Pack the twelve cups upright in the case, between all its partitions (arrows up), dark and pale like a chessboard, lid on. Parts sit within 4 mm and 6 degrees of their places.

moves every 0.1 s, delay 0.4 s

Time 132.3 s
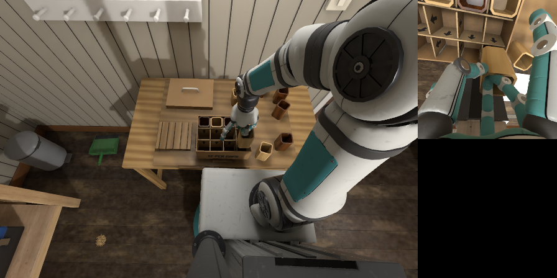C565 R534670340507600494570491429006t500489645i589471645m505509645r494509645l411471645e544529281

R502507499499500500500
R503506498499501500500
R505506496
R506507495
R504508496501500501500
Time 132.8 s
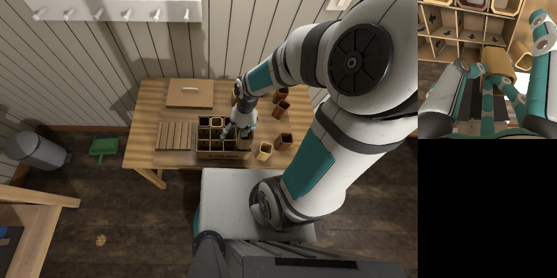C565 R534672339507600493570490429006t500489645i589471645m505509645r494509645l411471645e543529282

R502509498501500502500
R501510499501500502500
R501511499502500501500
R501506499
hold
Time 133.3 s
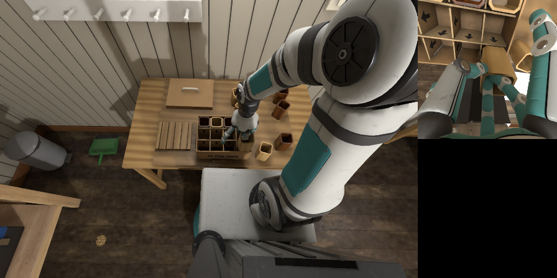C565 R536677338506600493569491428006t500489645i589471645m505509645r494509645l411471645e543530286

R501499499
hold
Ri505498497r505492494l492497496
Ri507498496l491497495
Ri508497495l491497495
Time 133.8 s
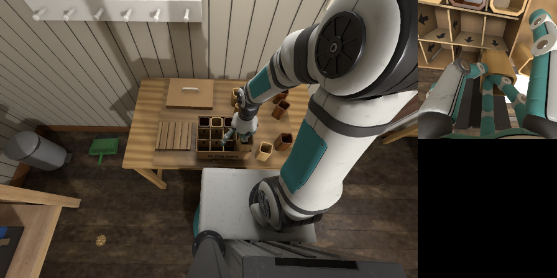C565 R536680338504600494569493428006t500489645i589471645m505509645r494509645l411471645e543531289

Ri508498495l491497495
Ri508498495l491497494
Ri508498495l493498495
Ri507498495
Ri506498495l495498496
Ri505498496r505492495l495498496
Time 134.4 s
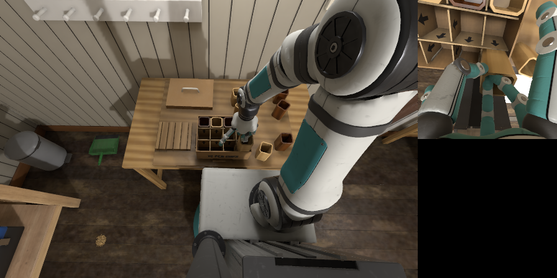C565 R536681338504600494569493428006t500489645i597468641m505509645r494509644l401468639e543531289

Ri505498495l495498496
Ri505498496l497499496
Rl498499497
Rm495491494
R501501499i500500499
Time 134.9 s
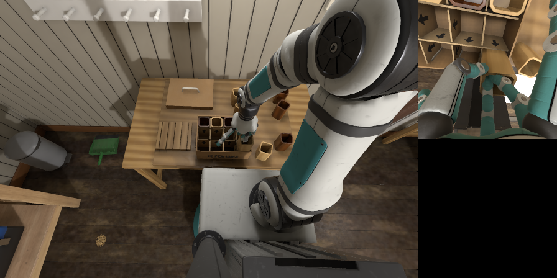C565 R536680338504600494569493428006t500489645i607465634m505509645r494509644l392465633e543531289

R501511499i501500499l498500499
R502521499i500500499
R502528500
R501531500i499500500
R501525499
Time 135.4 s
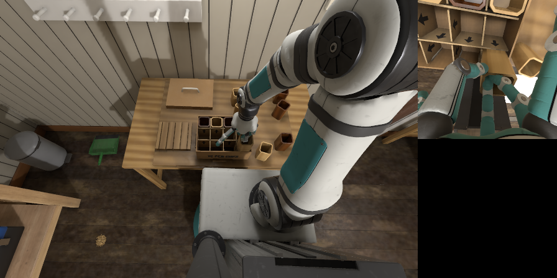C565 R536681338504600494569493428006t500489645i612464630m505509645r494509645l390464630e543531290

R501516499
R501507499
hold
Rt500509495m495491494
hold
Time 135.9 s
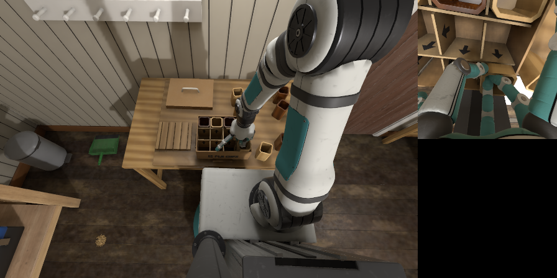C565 R536695338505600494569492428006t500489645i610464631m505509645r494509645l388464629e540538305

Rt500493503i500500501m505505502r496504502
R502502498t500488503m507507502r493507502
R503502497t500482503m509510501r491509501
R503501497t500481504i501500499m509508501r491507501
R502501497t500482505i503499498r495505501
R502502497t500485505m502502501r499502501
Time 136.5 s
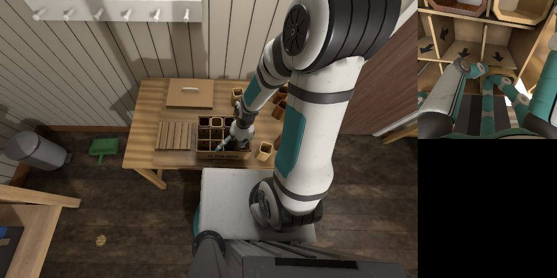C565 R536697338504600495569493428007t500489644i610464630m506510645r494511645l388464629e540539307

R502501497t500486505m499500500r501500500
R501495498
R501488499t500488505
R502477502499499500500t500495503
R504471506500497501500t500507499
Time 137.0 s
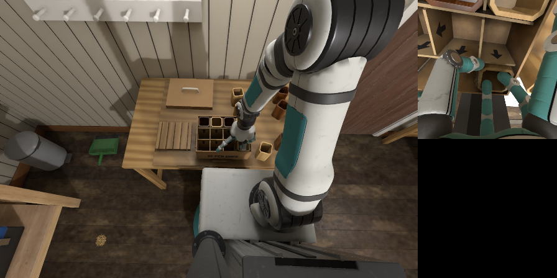C565 R537697337504600495569493428033t500478644i613463629m516520647r485520647l388464629e540539306

R511480523500492501500t500510498
R517494540500488501500t500509498
R520502548500486501500
R520503549500485501500t500502499
R520502548501485501500
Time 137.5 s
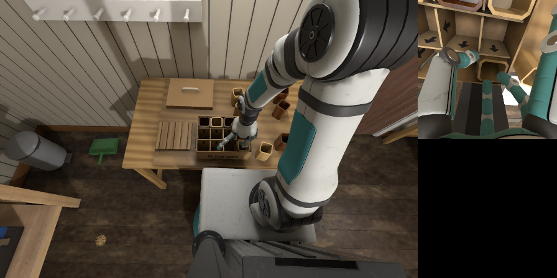C565 R538688338504600495571494430039t500467649i613463629m515520647r486520647l388464629e543534297

R520501548501486501500
R520501548501486501500
R520502548501485501500
R519502547502485501500
R519502547502485501500
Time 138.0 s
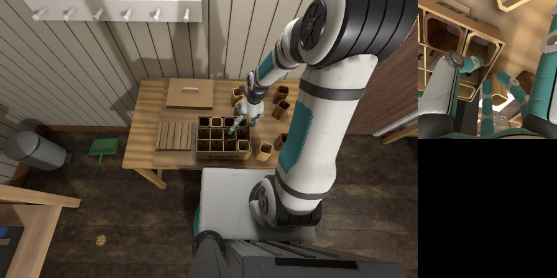C565 R548688363503600495587495451033t500476647i613463629m515520647r486520647l388464629e547540309

R520501547501485501500
R520501548501486501500
R520502548502486501500
R519502547502485501500
R518501545502486501500
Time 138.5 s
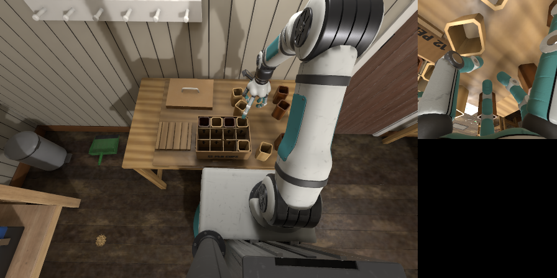C565 R558689391502600497597498477033t500476647i613463629m515520647r486520647l388464629e552552323

R517501542502487500500
R513501532501490500500
R509500521501493500500
R505499510
hold
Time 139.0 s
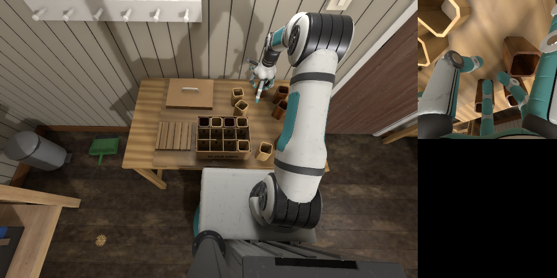C565 R568690418500600499600500505033t500476647i613463629m515520647r486520647l388464629e558568336

hold
hold
hold
R501506499
R501512499
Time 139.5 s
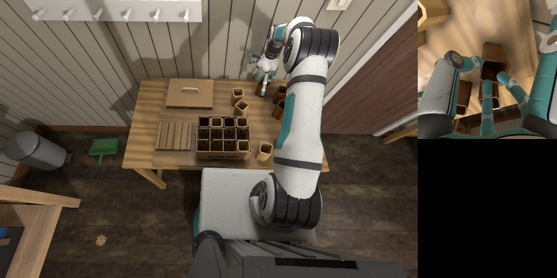C565 R572691428500600500599500517033t500476647i613463629m515520647r486520647l388464629e560577340

R501513499500500501500
R500510499
R500509499
R500508499
R501504499
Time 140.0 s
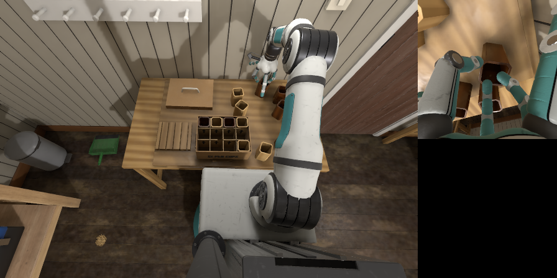C565 R573694428500600500599500517033t500476647i613463629m515520647r486520647l388464629e560579341

hold
hold
hold
Rt500503500m498497500r502497500l499500500
Rt500507500m496494500r504495500
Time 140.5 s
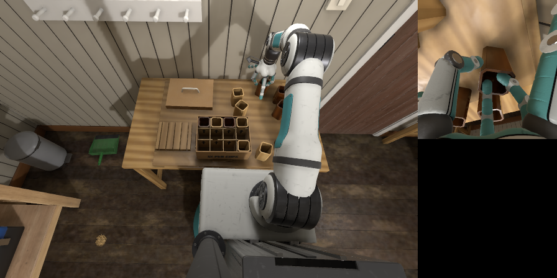C565 R572699428499600500599501517033t500476647i613463629m514520647r486519647l388464629e560582342

Rt500510500m494492500r506492500
R500499499t500502499m499498499r502498499l501500501
Rt500505497i498501502m497496497r503495497l502500502
Rt500511493i495502504m493491494r507491494l505501505
Rt500517492i493502506m491488493r509488493l507502506
Rt500513493i494502505l507502506
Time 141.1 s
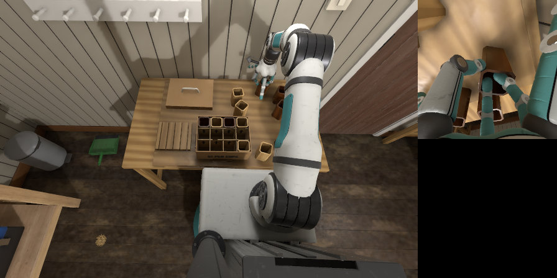C565 R573699428499600500599501517019t500483647i613463629m510514647r490514647l387464629e560582342

R501494499i494502505r505492495l506502505
R501484499i494502505l506502505
R500471498i494502504l505502504
R498459495500499500500i494502504
R495453488500498499500
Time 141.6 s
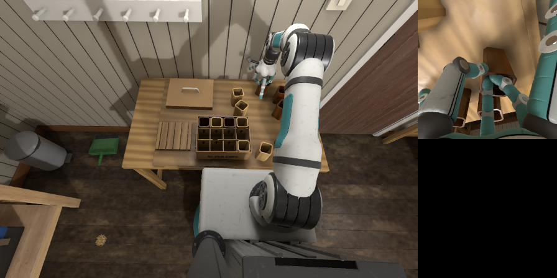C565 R572699428499600500599501517007t500489644i606465635m506510644r494509644l394465635e560582342

R492453480499496499500i495502503l501500501
R488460471499494500500
R483469463499492500500
R480478457498491499500i497501501
R479487454498491499500
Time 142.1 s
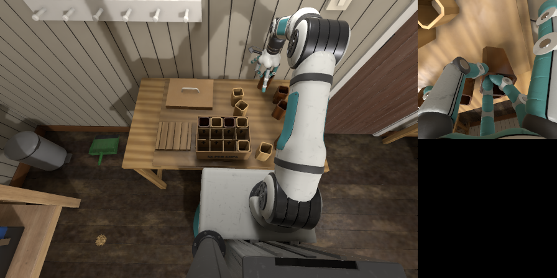C565 R571680425500600500598500519007t500489644i598468641m506510644r494509644l400467640e559570337

R479495452498490499500i497501501
R479499451498490499500i496501502
R478501452497490500500
R478501452497490500500
R479501452498490500500
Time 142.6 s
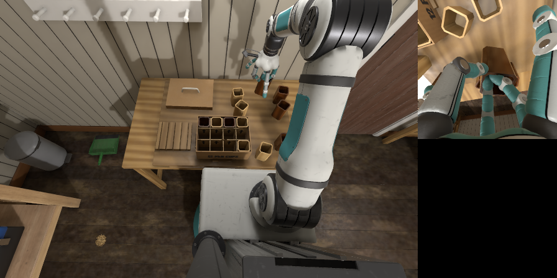C565 R561667403502600498594499534007t500489644i592470644m506510644r494509644l400467640e553549321

R479501451498490500500
R479502451498490499500
R479502452498491499500
R479501453497491500500
R480501455497491500500
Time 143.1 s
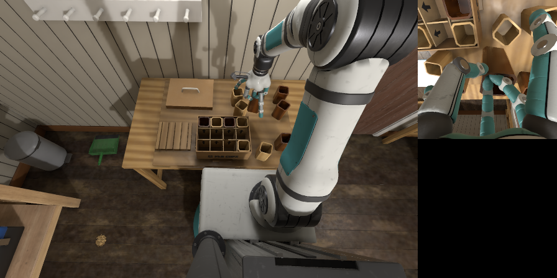C565 R549668376504600495585499552007t500489644i589471645m506510644r494509644l400467640e548538305

R484501462498492500500
R489500472499494501500
R494500483499497501500
R498500493
hold
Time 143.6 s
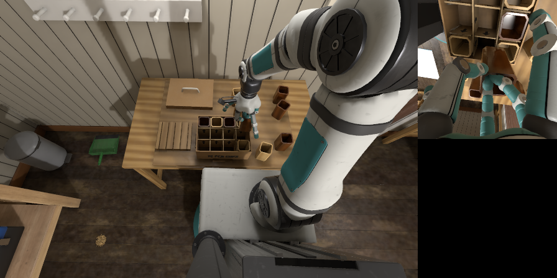C565 R537669351506600493574500567007t500489644i589471645m506510644r494509644l400467640e544531290

hold
hold
R502504501500500499500
R504509502501499498500
R506510502
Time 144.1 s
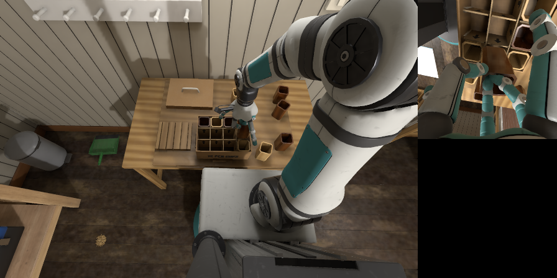C565 R534670345506599492571501570007t500489644i589471645m506510644r494509644l400467640e543530285

R506508501
R504506501
R502505501
R500504501
R499504501
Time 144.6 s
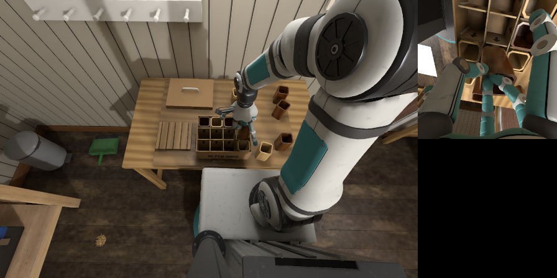C565 R536673346508599492571500571007t500489644i589471645m506510644r494509644l400467640e543531288

R500505497503500501500
R501505493506500501500
R502506492507500501500
R502508492506500501500
R502505495
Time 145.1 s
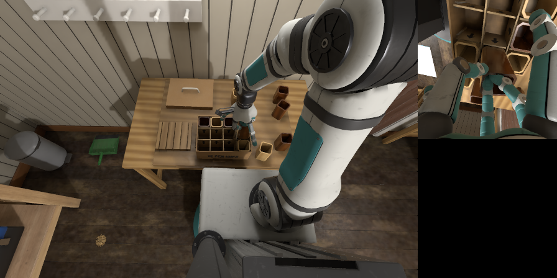C565 R536677347508599493571500570007t500489644i589471645m506510644r494509644l400467640e542532292

hold
hold
Ri505498497l497499497
Ri507498496
Ri509497495
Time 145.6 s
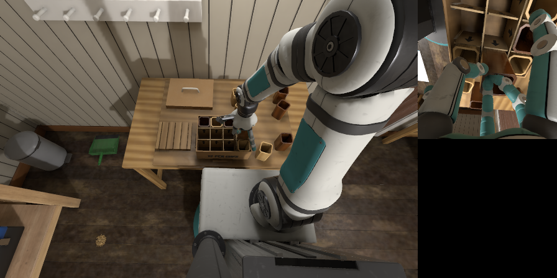C565 R536680344506600502571494570007t500489644i589471645m506510644r494509644l400467640e542531290

Ri509497495l497499497
Ri508498495l496499497
Ri506498496l495499496
Ri504499497l495498496
Ri504499496l496499496
hold
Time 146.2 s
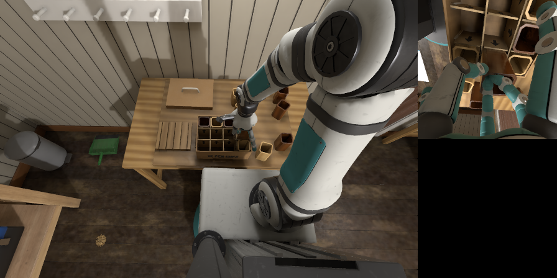C565 R536680344506600502571494570007t500489644i598468641m506510644r494509644l398467637e542531290

hold
R502510498502500501500
R502522497503500501500
R502530497
R501531498501500500500i506498495l497499498
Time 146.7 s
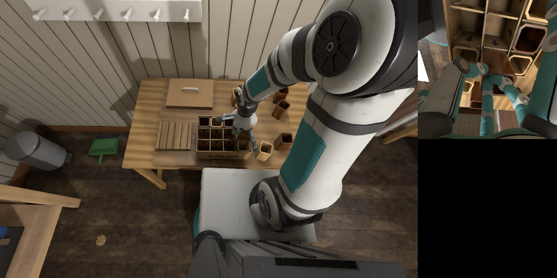C565 R536680344506600502571494570007t500489644i605466635m506510644r494509644l392465632e542531290

R501525499
R501517499
R501508499
hold
hold
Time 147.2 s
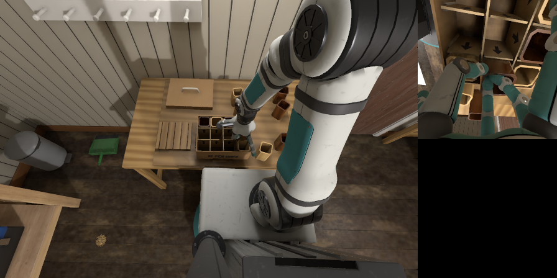C565 R536693343505600504571493570007t500489644i607466633m506510644r494509644l390465631e540536302

R501500499
hold
Rt500491504i499500502m505505503r495505503l499500500
R502500499t500486504m508508502r492508502
R503500500t500482504i500500501m509509502r491509502
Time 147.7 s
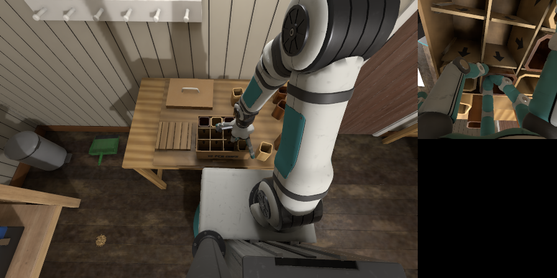C565 R536697344505600505571493570006t500489643i611464630m506510644r494510644l388464629e540539306

R503501500t500481504i502499499m508507501r492507501
R502501500t500483505m504504501r496504501
R502501500t500485505m500501500r500502500
R502501501t500487505m499500500r501500500
R502495500t500488505
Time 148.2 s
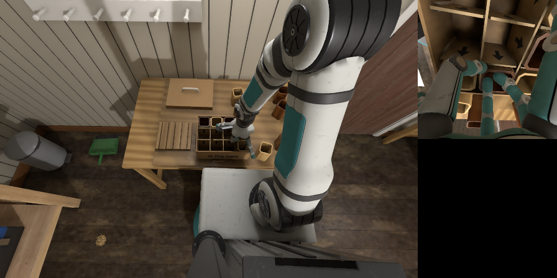C565 R536697344505600505571493570022t500483644i611464631m512516646r488516646l387464629e540539306

R501488499t500489505
R503478500t500497502
R507471503500498500500t500508498
R522480512499491500500t500510497
R538495523498486500500t500508498
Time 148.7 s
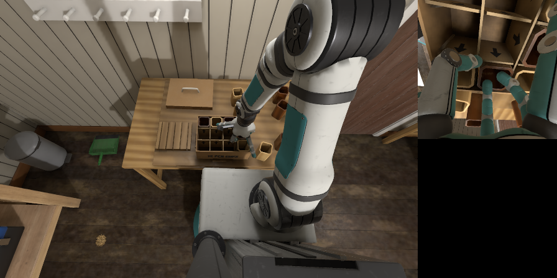C565 R537696345505600505571493570037t500470647i611464631m514520647r486520646l387464629e540538305

R544503528498484501500t500504499
R544503529499483501500
R544502528499483500500
R544502527499483500500
R544503528499482500500
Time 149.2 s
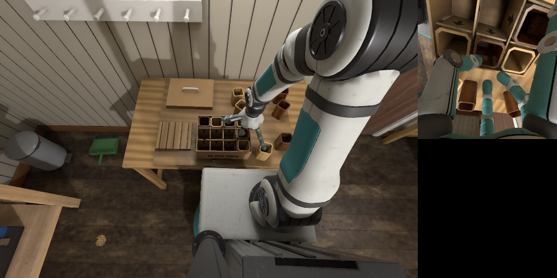C565 R547687351505600504562494578034t500474647i611464631m514520647r486519646l387464629e546535300

R544503528499482500500
R544502527499483500500
R543502527500483500500
R541502526500484500500
R538502524499485500500
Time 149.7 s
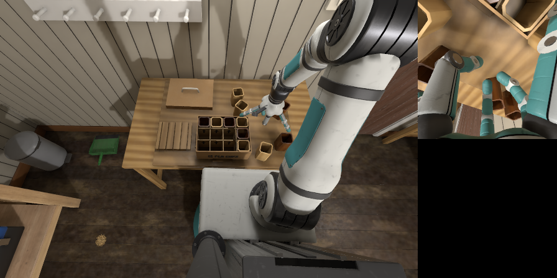C565 R571689367502600502533498594033t500476647i611464631m514520647r486519646l387464629e558541310

R530502518500488500500
R520501512500492500500
R509499506
R502499501
hold
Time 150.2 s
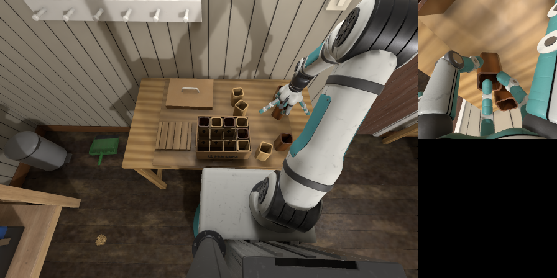C565 R593690382500600500502500600033t500476647i611464631m514520647r486519646l387464629e569551319

hold
hold
hold
hold
R499499499
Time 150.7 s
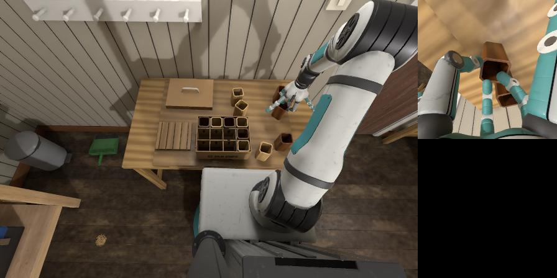C565 R599691385500600500495500600033t500476647i611464631m514520647r486519646l387464629e572554321

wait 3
R500506499
R501512499
R501513499500499500500
R500511499
R500509499501500500500
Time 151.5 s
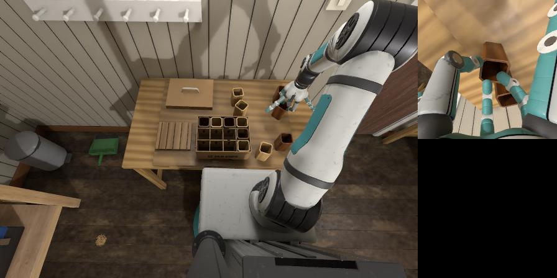C565 R599691385500600500495500600033t500476647i611464631m514520647r486519646l387464629e572554321

R500508499
R500505499
hold
hold
Rt500502500m499499500r501499500
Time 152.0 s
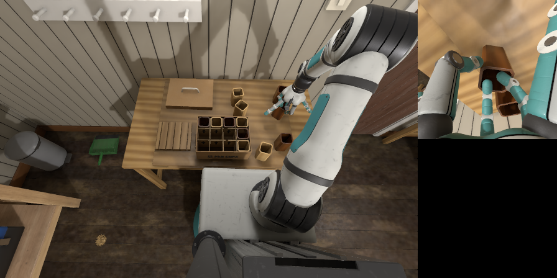C565 R599698385500600500494500600033t500476647i611464631m514520647r486519646l387464629e573557323

Rt500506500m497496500r503496500
Rt500509500m495493500r505494500
Rt500505500m494492500r506492500
Rt500503500m497496500r503496500
Rm498498500
Rt500506497i501500499m498497498r501498498l501500501
Rt500512494i498501502m495493495r504493495l504501503
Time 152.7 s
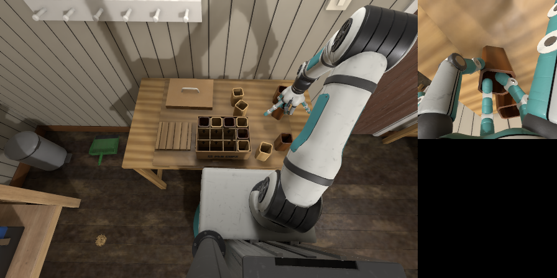C565 R599699385500600500494500600024t500481647i611464631m512516647r488516647l387464629e574558324

Rt500516490i495502504m493489492r507490492l507502506
Ri493502506m494491493
R500497499i493502505m495491494r506491494l506502505
R500488499t500512493i494502505r505491495l506502505
R500477499i494502504l506502505
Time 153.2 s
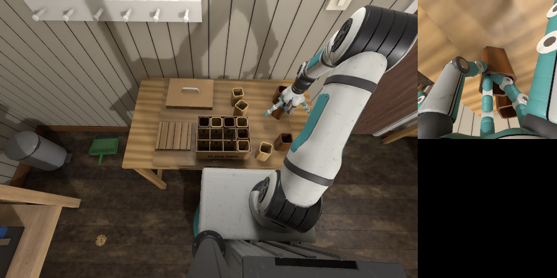C565 R599699385500600500494500600011t500487645i610464632m507511645r493511645l388464630e574558324

R497464498500499500500i495502504l506502504
R493455495i497501502l503501502
R485452492499496500500i498501501l502500501
R475455488499494499500i501500499l503501502
R465465484499492499500
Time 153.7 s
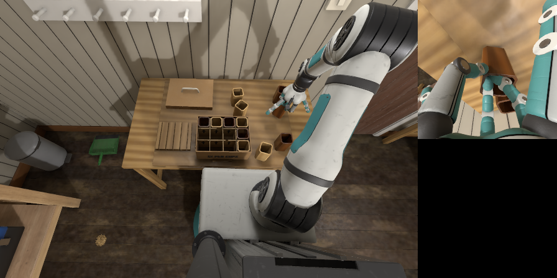C565 R599694385500600501494499600007t500489644i601467639m506509644r494510644l397467638e573555322

R458475480498490499500
R455484478498489499500
R453492478498489500500
R452497478498488500500
R451500477498488500500
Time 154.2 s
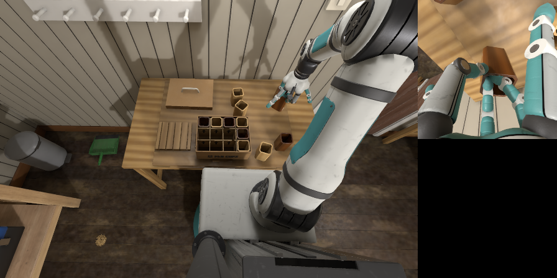C565 R588671380501600500485501599007t500489644i595469643m506509644r494510644l403469642e563541307

R451501476498488500500
R452501477498489500500
R452501477498489500500
R452502477498488500500
R452501477498488500500
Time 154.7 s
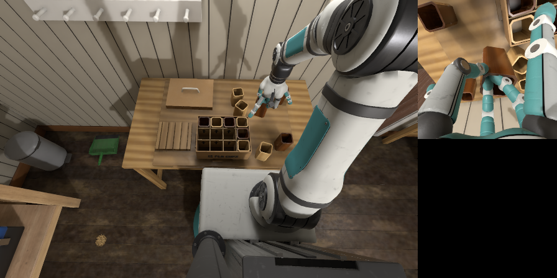C565 R561667368504600497464505593007t500489644i596469643m506509644r494510644l404469642e551534297

R452501477498489500500
R454501478498489501500
R458501480498490501500
R467500485498492501500
R478500489498494501500
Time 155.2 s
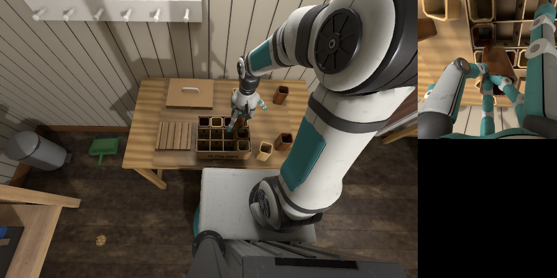C565 R534668355507600494444509582007t500489644i596469643m506509644r494510644l404469642e543531290

R490500495
hold
hold
R501499499
hold
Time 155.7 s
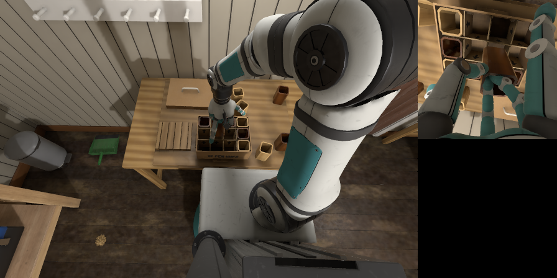C565 R514669346508599492431512571007t500489644i596469643m506509644r494510644l404469642e537531288

hold
hold
R502498499
hold
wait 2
R501505500501500500500
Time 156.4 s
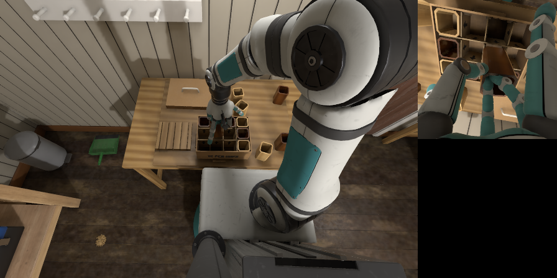C565 R513669346508599492431512571007t500489644i596469643m506509644r494510644l404469642e536531288

R500510500501499499500
R500511499
R500509499501500500500
R499508501
R497508503501500501500
R501508499503499503500
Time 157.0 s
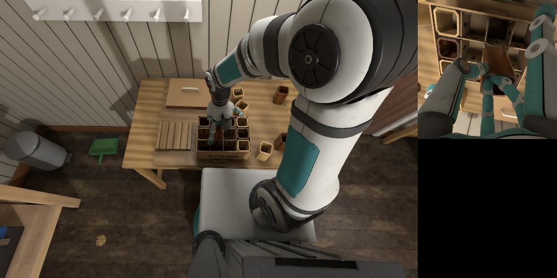C565 R513671346509599492430512571007t500489644i596469643m506509644r494510644l404469642e535532290

R506508494506500505500
R509509491507500506500
R508509492506500506500
R505506495504500504500
hold
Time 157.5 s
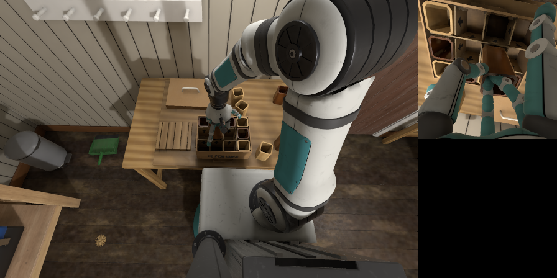C565 R512677346507600495430509570007t500489644i596469643m506509644r494510644l404469642e534533293

hold
hold
Ri504499498l497499498
hold
Ri503499498l497499497
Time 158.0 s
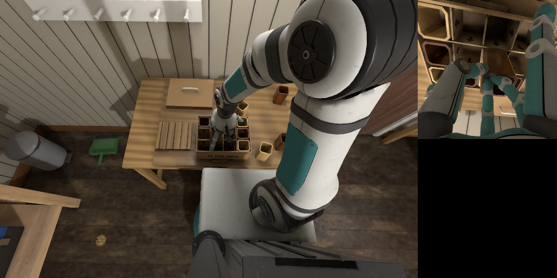C565 R514681344499600504429497571007t500489644i596469643m506509644r494510644l404469642e536532291

Ri503499498l497499497
Ri503499497l497499497
Ri503499497l495498496
Ri503499497l494498495
Ri503498498l494498495
